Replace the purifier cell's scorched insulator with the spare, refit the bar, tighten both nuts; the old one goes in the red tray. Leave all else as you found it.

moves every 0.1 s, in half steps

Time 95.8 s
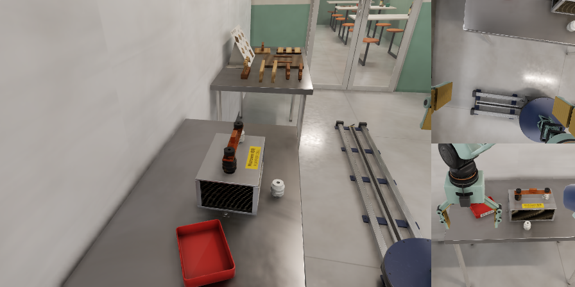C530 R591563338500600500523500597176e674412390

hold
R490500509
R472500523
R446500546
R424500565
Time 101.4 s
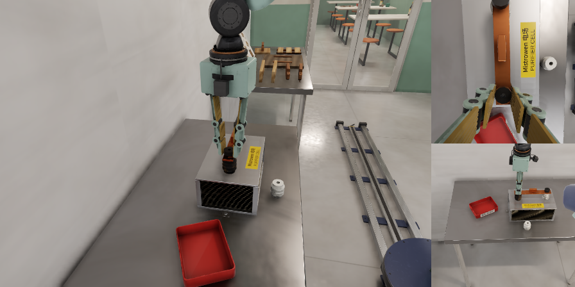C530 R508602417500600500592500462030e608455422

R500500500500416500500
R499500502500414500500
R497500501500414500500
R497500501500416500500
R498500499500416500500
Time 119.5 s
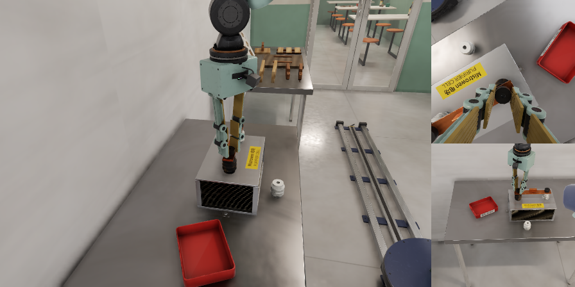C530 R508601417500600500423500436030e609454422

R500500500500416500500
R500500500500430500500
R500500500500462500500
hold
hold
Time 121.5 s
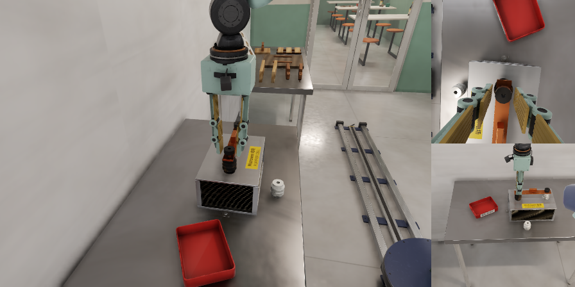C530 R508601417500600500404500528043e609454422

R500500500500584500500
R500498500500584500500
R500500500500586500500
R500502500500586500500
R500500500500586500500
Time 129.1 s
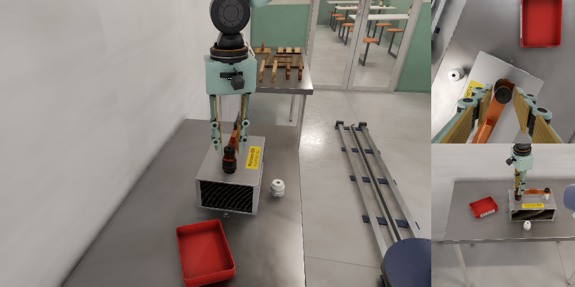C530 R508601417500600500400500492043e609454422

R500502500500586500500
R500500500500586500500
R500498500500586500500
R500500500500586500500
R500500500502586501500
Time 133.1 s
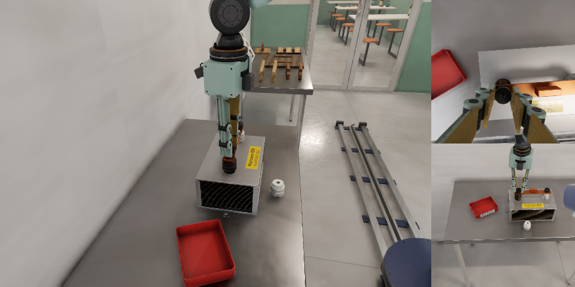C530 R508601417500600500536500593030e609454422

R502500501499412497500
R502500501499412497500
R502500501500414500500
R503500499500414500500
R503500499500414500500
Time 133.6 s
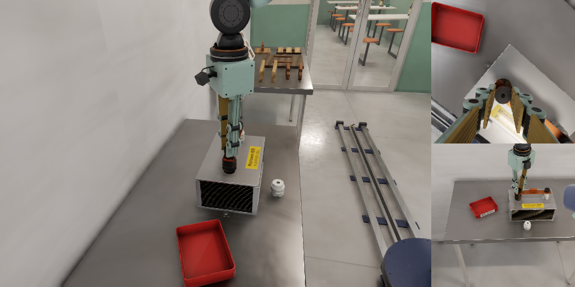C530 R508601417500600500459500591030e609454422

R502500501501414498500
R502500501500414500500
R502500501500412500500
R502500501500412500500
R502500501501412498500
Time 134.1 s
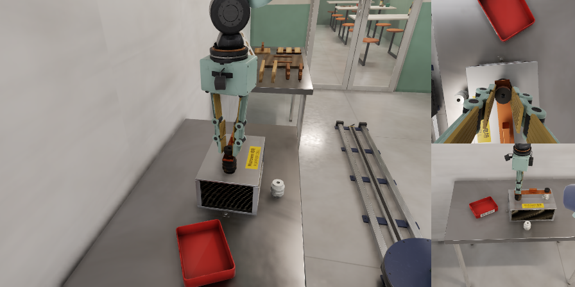C530 R508601416500600500407500536030e609454422

R502500501500414500500
R502500501500414500500
R502500501500414500500
R500500500500412500500
R500500500500412500500
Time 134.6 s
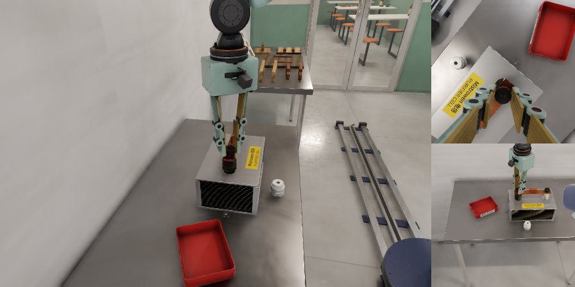C530 R508601416500600500408500460030e609454422

R500500500500414500500
R500498500500416500500
R500498500500432500500
R500496500500450500500
R500496500500460500500
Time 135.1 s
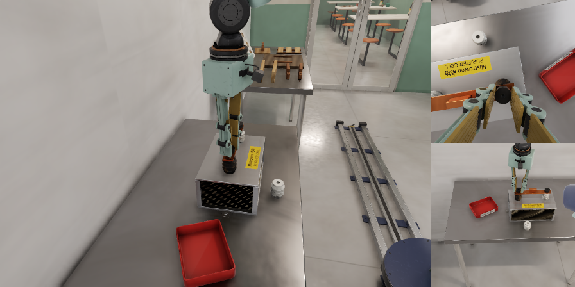C530 R508600416500600500451500413030e609454422

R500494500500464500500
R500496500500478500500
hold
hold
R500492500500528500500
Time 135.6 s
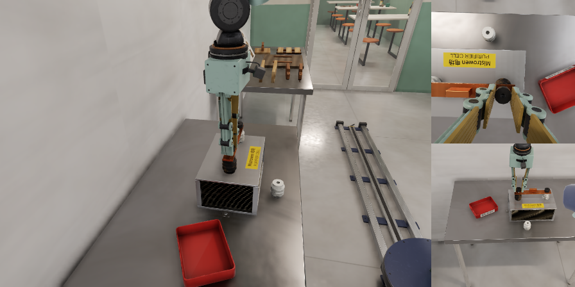C530 R508599416500600500467500406030e609454422

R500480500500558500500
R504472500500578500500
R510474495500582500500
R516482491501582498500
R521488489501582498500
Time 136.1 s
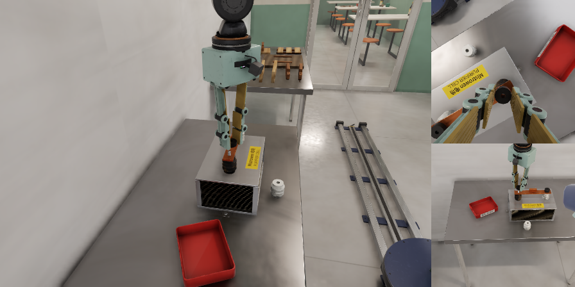C530 R510594416500600500417500444031e612450422

R526496489501582498500
R526498489501582498500
R526500489500580500500
R526500489500580500500
R527500487500582500500
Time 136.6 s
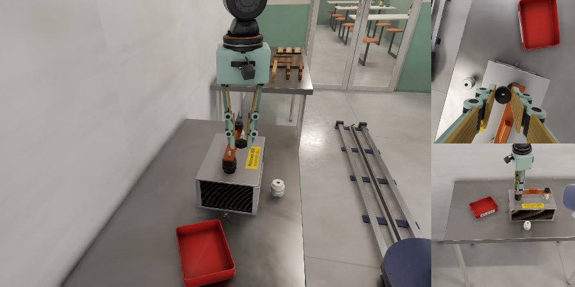C530 R516594413500600500400500506030e616446420

R525504486499582497500
R521512489499584497500
R516518491501584498500
R511524494500586500500
R506530496500586500500
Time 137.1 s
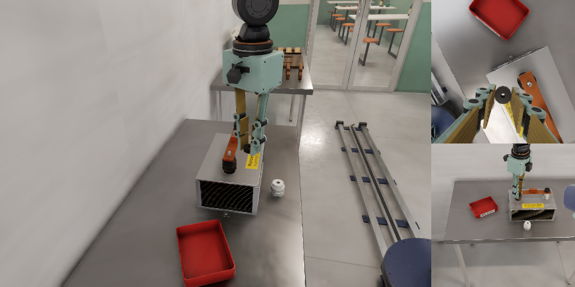C530 R521596410500600500431500572030e618445418

R504530500500586500500
R500530500500586500500
R499536502500568500500
R499548502500538500500
R500556500499514502500
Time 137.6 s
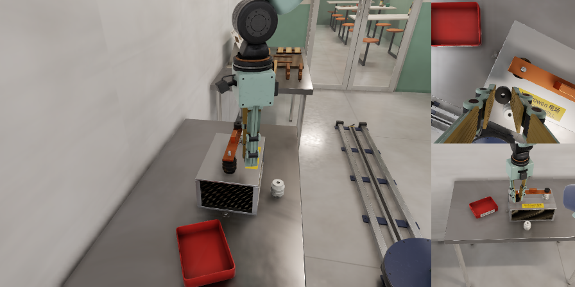C530 R522606410501600500494500600030e614449418

R500556500499504502500
R500544500
R500526500500502500519
hold
R500504500
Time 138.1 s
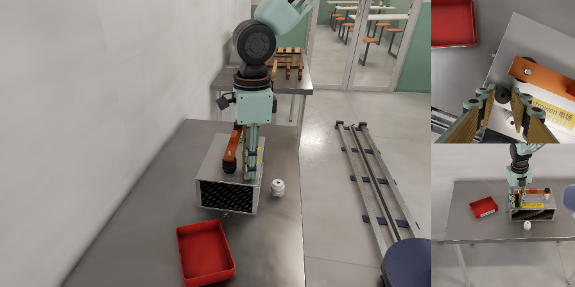C530 R522616410501600500497500600033e610453418

hold
hold
hold
R500496500
R500482500
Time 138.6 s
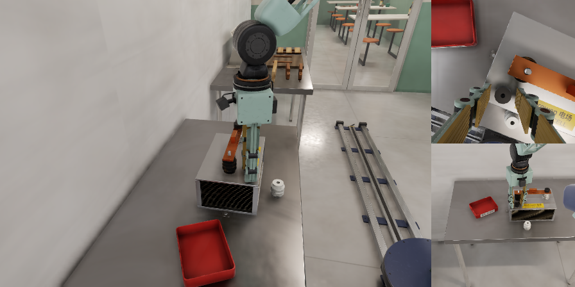C530 R522616410500600500497500600049e610453418

R500464500
R500442500
R500430500500506500500
R500426500500532500500
R500434504500560500500
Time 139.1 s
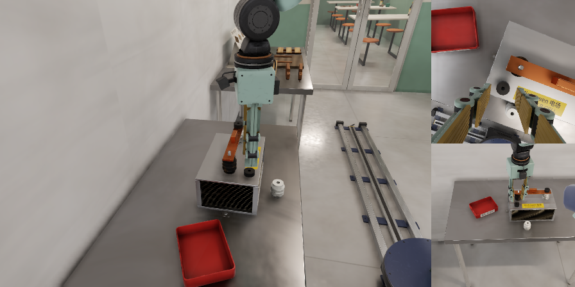C530 R522602410500600500505500600049e616446418

R497446518501576498500
R497454535501580498500
R493472551500580500500
R497488559500580500500
R495500564500580500500
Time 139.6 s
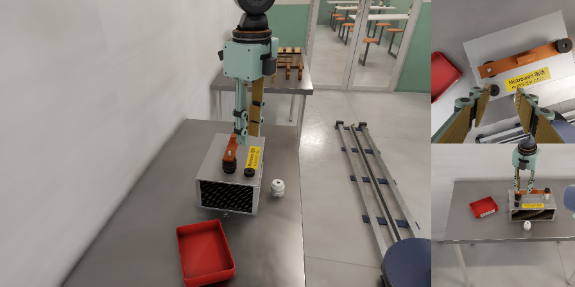C530 R521592420499600500569500573049e620442424

R495502564501580498500
R496500565500580500500
R495500564500580500500
R496498565502578501500
R495500564502578501500
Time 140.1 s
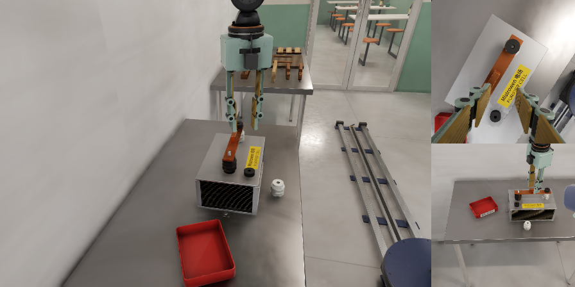C530 R520592436500600499600500510049e619443433

R495500564502580501500
R495500564500580500500
R495502564501580498500
R495506562503580499500
R495520552502578501500
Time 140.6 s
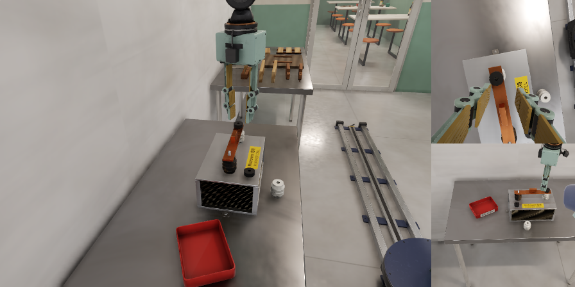C530 R518592453501600499581499442049e617445442

R498536540502572501500
R500548523502544501500
R499546508502516501469
R501526498
hold
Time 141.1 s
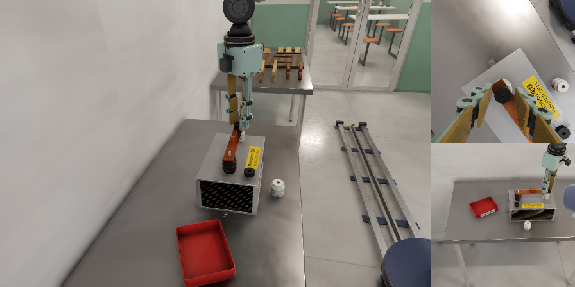C530 R518602458500600499557499418037e614450445

R500500500502500501500
hold
hold
hold
hold
R503498499500466500500
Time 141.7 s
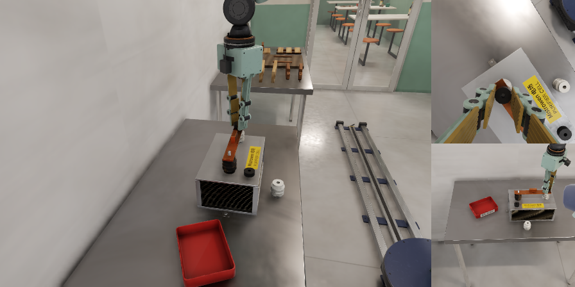C530 R518602458500600500557500418030e614450445

R503498499500432500500
R503498499500414500500
R503498499500414500500
R503498499500414500500
R503498499500414500500
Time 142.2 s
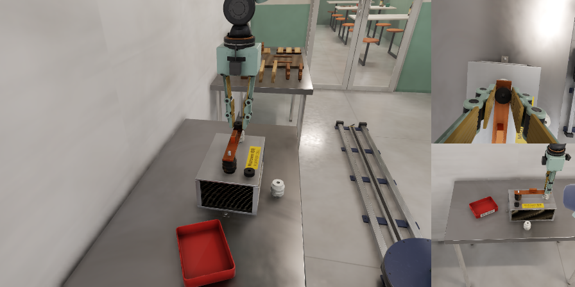C530 R518602458500600500598500480030e614450445

R503498499500414500500
R503498499500414500500
R503498499500414500500
R503498499500414500500
R503498499500414500500
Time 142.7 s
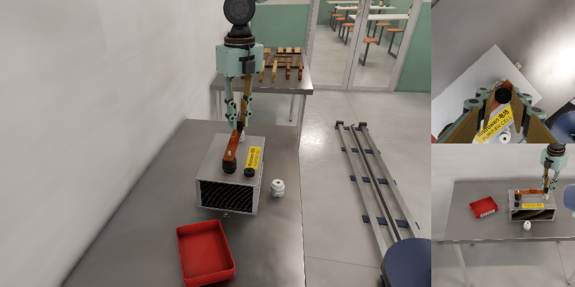C530 R518602458500600500585500553030e614449445

R503498499500414500500
R503498499500414500500
R503498499500414500500
R503498499499414497500
R503498499501414498500
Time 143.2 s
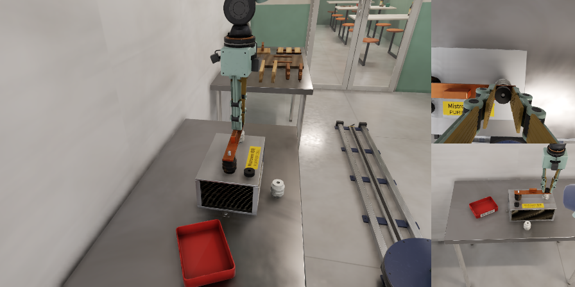C530 R518602458500600500525500597030e614449445

R503498499500414500500
R503498499500412500500
R503498499501414498500
R503498499501414498500
R503498499500414500500
